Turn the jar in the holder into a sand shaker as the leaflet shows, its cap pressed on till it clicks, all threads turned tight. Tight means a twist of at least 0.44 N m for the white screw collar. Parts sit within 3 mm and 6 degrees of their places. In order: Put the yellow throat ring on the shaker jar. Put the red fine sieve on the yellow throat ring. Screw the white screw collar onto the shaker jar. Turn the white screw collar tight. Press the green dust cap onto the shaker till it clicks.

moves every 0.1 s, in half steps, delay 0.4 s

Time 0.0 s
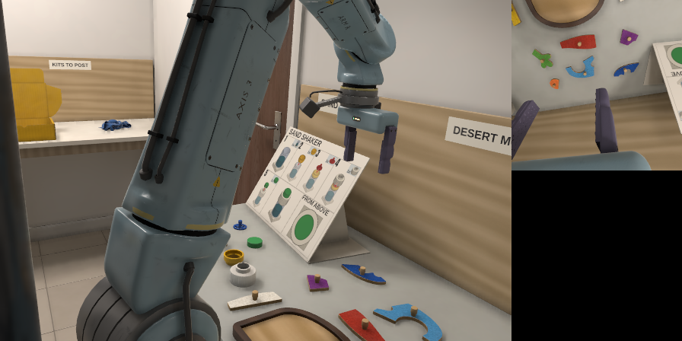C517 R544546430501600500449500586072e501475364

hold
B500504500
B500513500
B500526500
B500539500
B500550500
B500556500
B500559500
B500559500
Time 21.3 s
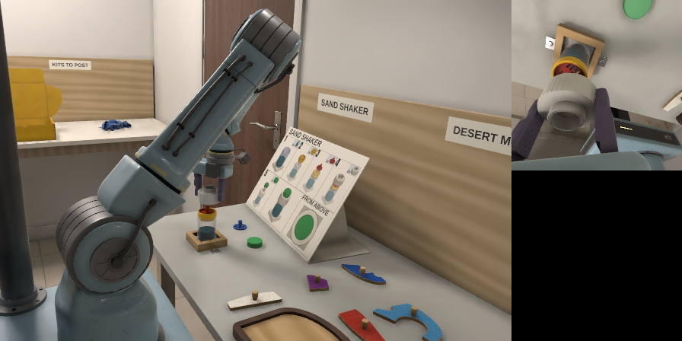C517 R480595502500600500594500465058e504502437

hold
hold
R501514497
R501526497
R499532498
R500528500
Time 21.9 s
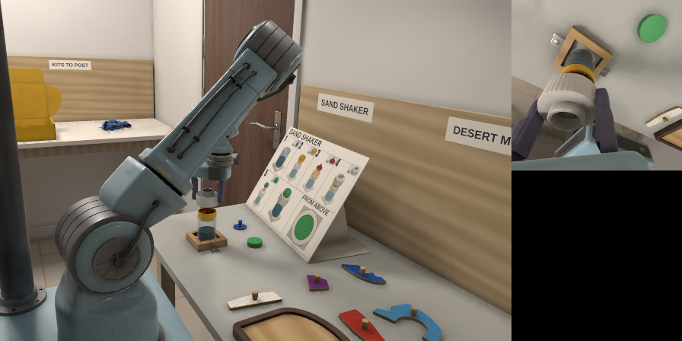C517 R480597504500600500598500479058e505504439

R500524500
R500520500
R499516498
R499510498
R500506500
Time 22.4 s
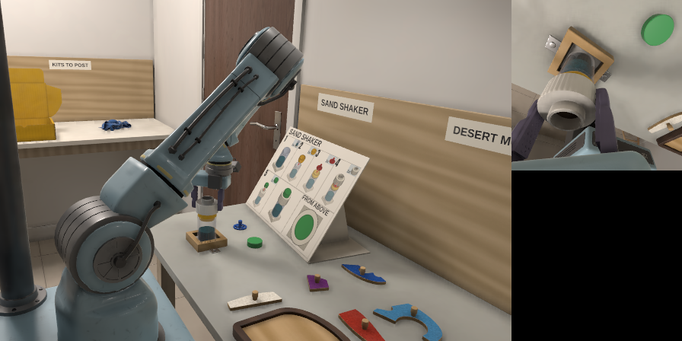C517 R480604504500600500598500479058e507508442

hold
hold
R500502494500524500500
R498502488500552500500
R491504482498580501500e456464502
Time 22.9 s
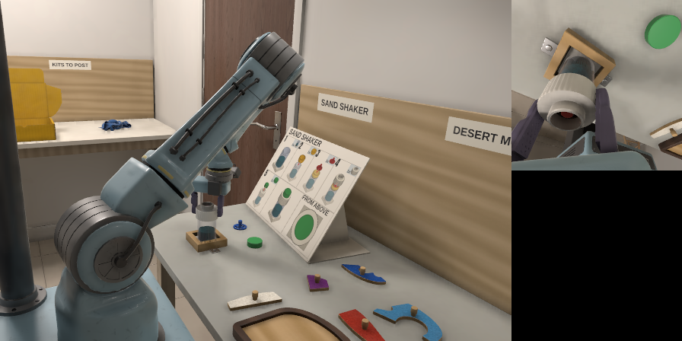C517 R480607504500600500598500479058e507509443

R485504478498598501500e416442509
R481504479499606498500e403444514
R479504485498608501500e423464513
R477504490498608501500e442478512
R474504493499606498500e449484511
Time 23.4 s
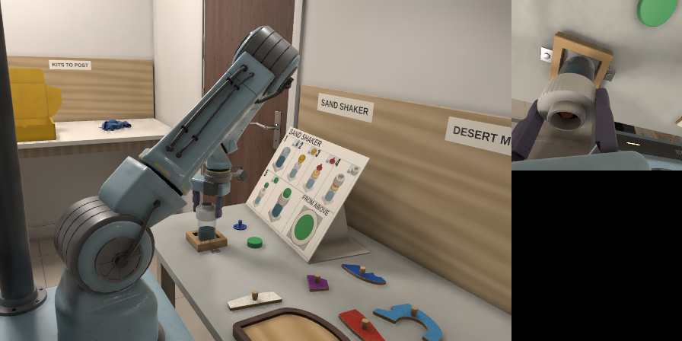C517 R478607500500600500572500431058e497501443

R474504499499606498500e449488513
R474504504498612501500e449492518
R474504510497614499500
R478504515497612499500
R482504520498612501500
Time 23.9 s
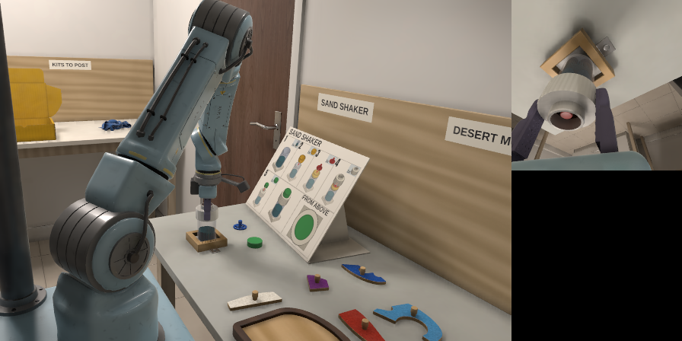C517 R472607498500600501492501400058e480494446

R485506523497614499500
R490506525497614499500
R497506527498612501500
R504506526498612501500
R508506527498612501500
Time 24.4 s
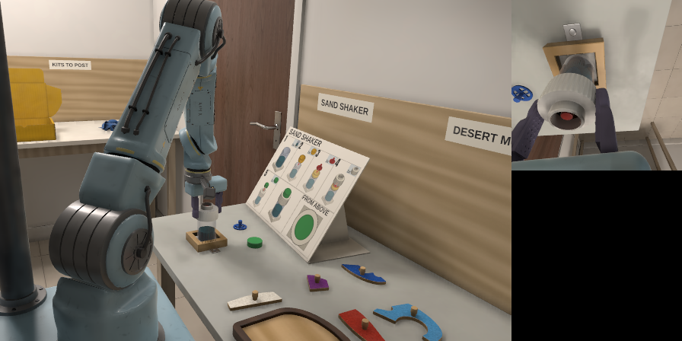C517 R465607503500600501405500467058e466493451

R514506525498614501500
R519506522497614499500
R524506517497610499500
R528506511500612500500
R530506506500612500500
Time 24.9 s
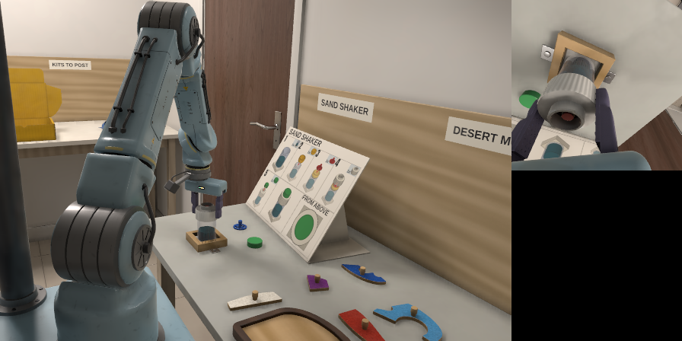C517 R466607509500600501418500557058e456496456

R530506499497610499500
R528506494499610498500
R527506487499612498500
R526506484497612499500
R522506479499610498500
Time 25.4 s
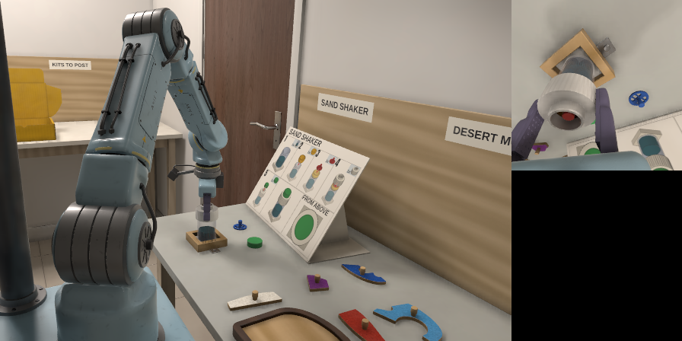C517 R473607513500600500509500600058e449499460

R516506475499612498500
R511506472499612498500
R506506470499612498500
R500506472499610498500
R496504478499590498500
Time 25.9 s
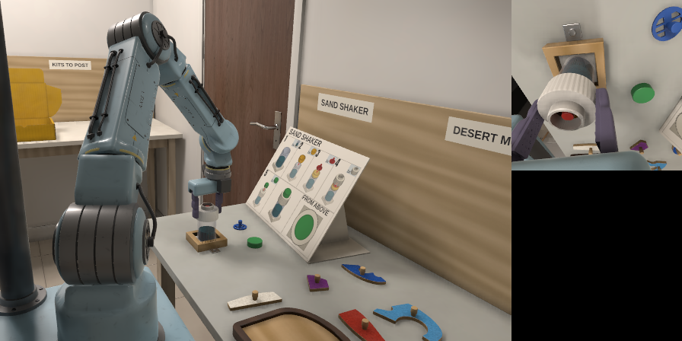C517 R479607508500600500590500543058e440502463

R495504482499568498511
R498504490499538498500
R499502498499514498500
R500500500
hold
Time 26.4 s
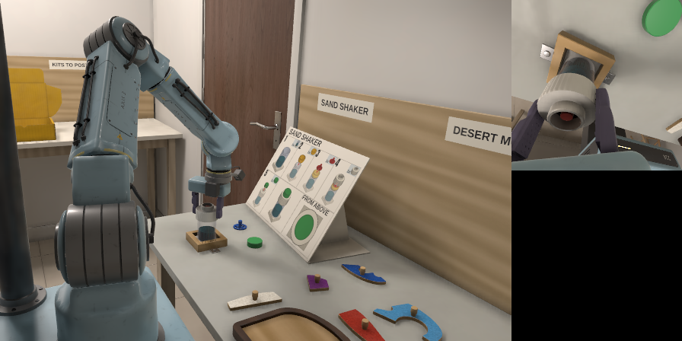C517 R479607502499600501588501452059e429505464

hold
R505500502500480500500
R512498508500454500500
R514498518499424503500
R506502528499400503500
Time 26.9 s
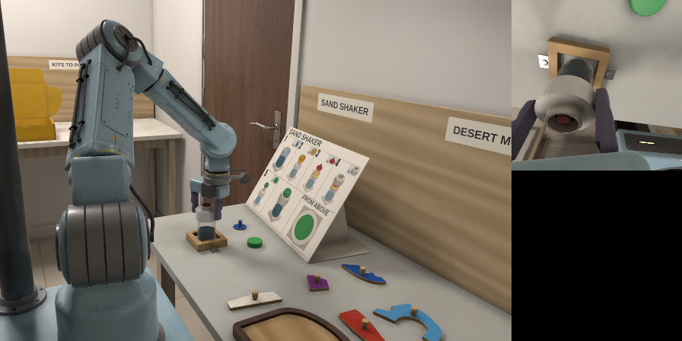C517 R479608501500600500582500443069e427506464

R500502532500390500500
R493500533500386500500
R486500531501386502500
R481500529501386502500
R476498520500390500500
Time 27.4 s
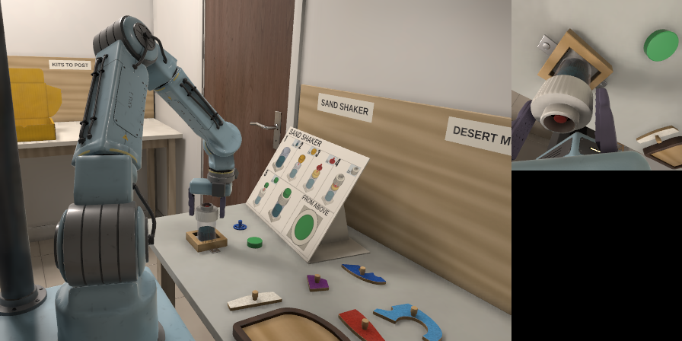C517 R481608506500600500599500513069e438503463

R472500515500390500500
R469500510501388502500
R467500504499388503500
R468500495500388500500
R470500488500388500500
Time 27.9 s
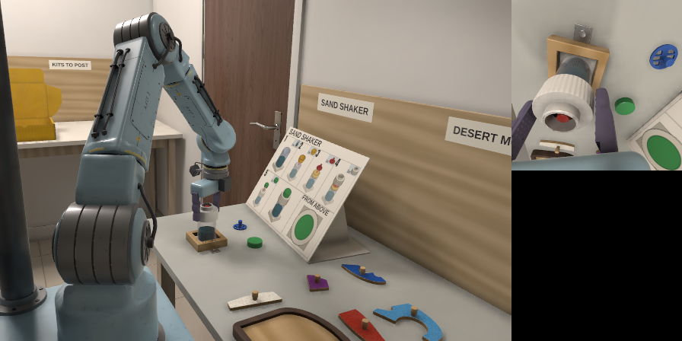C517 R475607513500600500536500593069e448500462

R472500483501388502500
R476500477501386502500
R483500472500388500500
R488498468500388500500
R494500468500388500500
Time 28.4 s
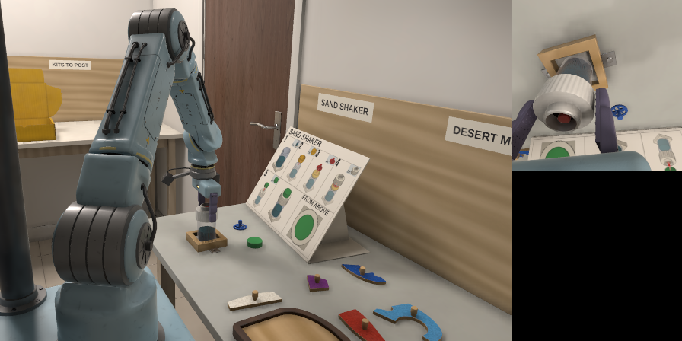C517 R467607511500600500435500576069e455497458

R500500468501388502500
R507500469501388502500
R516500470500388500500e540494480
R522500474500386500500e543498479
R524500480501390502500e550502480
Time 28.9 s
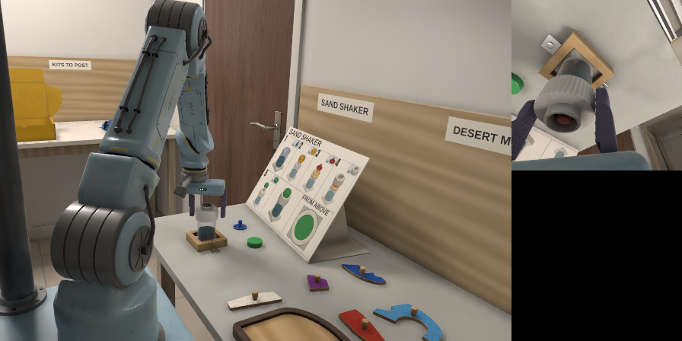C517 R464607502500600500405500470069e465494452

R529500487501392502500
R531500490500392500500
R531500497500394500500
R530500506501396502500
R528500511501398502500
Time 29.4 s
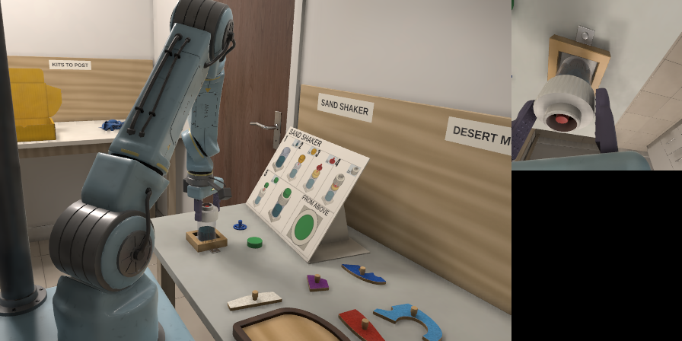C517 R470607497500600500469500405069e478493447

R525500516500396500500
R520500518500406500500
R514502518501424502500
R508502514501448502482
R501500508500476500500
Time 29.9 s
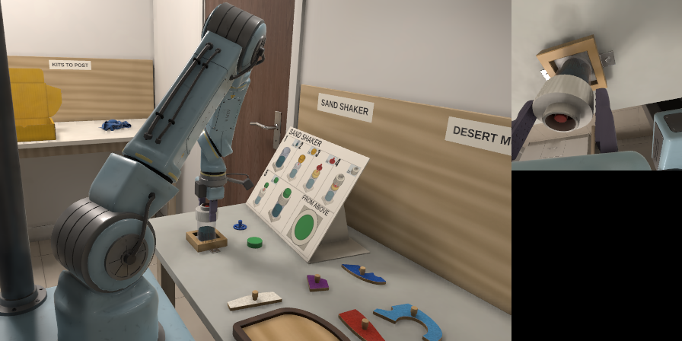C517 R478607499500600500569500428069e492498444

hold
hold
R499500498
hold
R500500500500500500490
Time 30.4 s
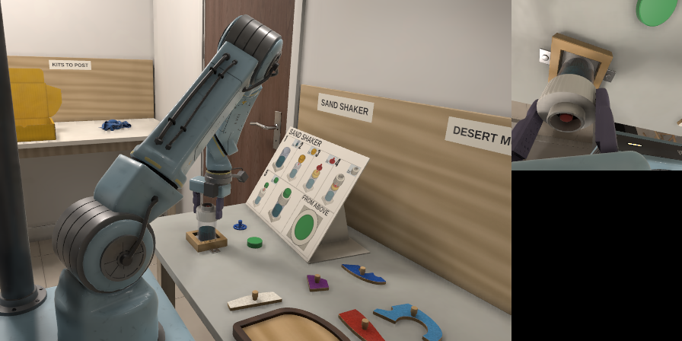C517 R479607502500600500588500453058e497502444

hold
hold
R495502493500526500500
R491502488500554500500
R486502486497576499500
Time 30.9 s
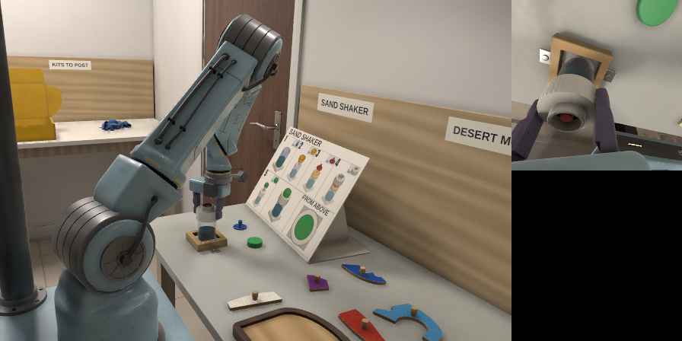C517 R479607502500600500588500453058e497502444

R482502486498592501500
R477502485500602500500
R475502490500606500500
R473502496497606499500
R473502502497610499500
